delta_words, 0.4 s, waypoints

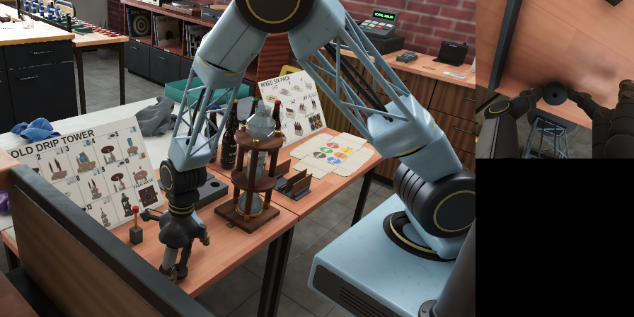R -78 743 798, -1 100 -1, 30 1 95, 43, tips 0 -34 175, 30 119 162, 0 32 177, -30 119 162. Base. Camera 772, 5 46 89, 99 -10 0

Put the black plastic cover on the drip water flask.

R up 20 tipaway 0 close 15t500513497i500487509m500481495r500487508 B500500500
